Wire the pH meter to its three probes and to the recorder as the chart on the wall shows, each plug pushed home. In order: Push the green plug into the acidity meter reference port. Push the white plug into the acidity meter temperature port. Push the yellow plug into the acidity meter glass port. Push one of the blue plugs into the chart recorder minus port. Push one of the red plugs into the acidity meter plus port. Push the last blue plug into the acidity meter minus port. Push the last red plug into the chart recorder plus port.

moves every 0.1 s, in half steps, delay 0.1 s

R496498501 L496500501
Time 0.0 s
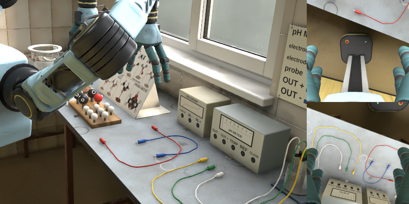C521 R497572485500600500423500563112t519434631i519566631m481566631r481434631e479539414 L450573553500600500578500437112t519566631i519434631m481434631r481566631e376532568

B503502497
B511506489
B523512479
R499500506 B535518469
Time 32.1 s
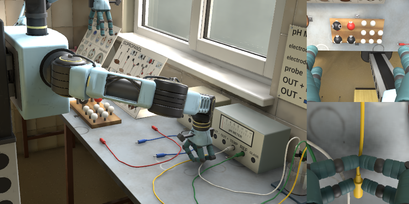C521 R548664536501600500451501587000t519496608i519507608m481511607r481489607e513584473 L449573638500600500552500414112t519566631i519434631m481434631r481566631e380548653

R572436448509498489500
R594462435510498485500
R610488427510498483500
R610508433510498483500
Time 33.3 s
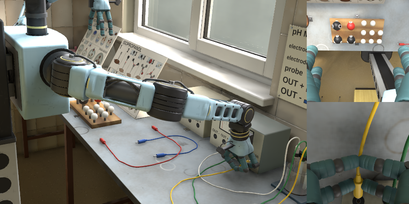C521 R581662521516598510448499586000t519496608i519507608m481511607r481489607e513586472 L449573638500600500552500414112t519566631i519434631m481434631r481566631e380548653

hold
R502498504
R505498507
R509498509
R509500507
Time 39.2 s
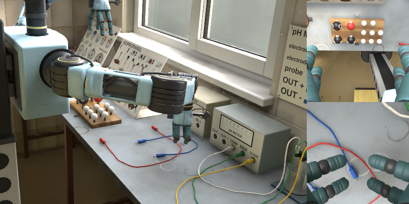C521 R530651543498600500506500400025t519479609i519520609m481520609r481480609e512580469 L449573638500600500552500414112t519566631i519434631m481434631r481566631e380548653

R449550525502440498500
R468554514502462498500
R482548504
R492532501500494500500
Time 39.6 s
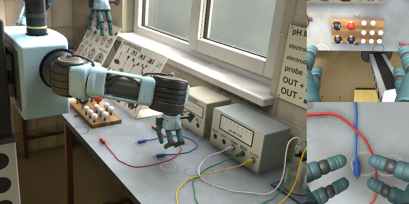C521 R522659547500600500538500407025t519479609i519520609m481520609r481480609e513582473 L449573638500600500552500414112t519566631i519434631m481434631r481566631e380548653

hold
hold
R500500498
hold
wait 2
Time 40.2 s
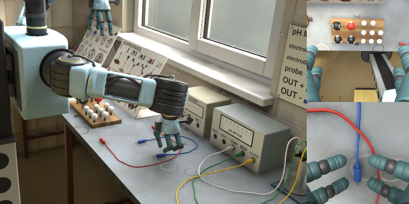C521 R521662547500600500539500408025t519479609i519520609m481520609r481480609e514583474 L449573638500600500552500414112t519566631i519434631m481434631r481566631e380548653

R498516500
R498532500
R500542500502500500500
R500538500
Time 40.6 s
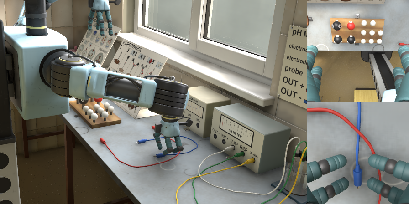C521 R521665547500600500539500408025t519479609i519520609m481520609r481480609e514584475 L449573638500600500552500414112t519566631i519434631m481434631r481566631e380548653

R500526498
hold
hold
Ri500501502
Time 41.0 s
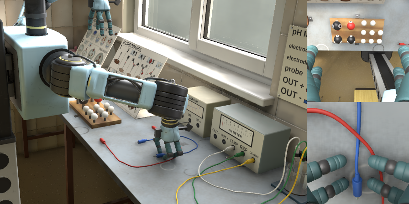C521 R522669547500600500539500408024t519479609i519520607m481520609r481480609e514586475 L448573638500600500552500414112t519566631i519434631m481434631r481566631e380548653

R498504500
Ri500502503
Rt500505500i500497502m500495500r500505500
hold
Rt500505500i500501502m500495500r500505500
Rt500505500m500495500r500505500
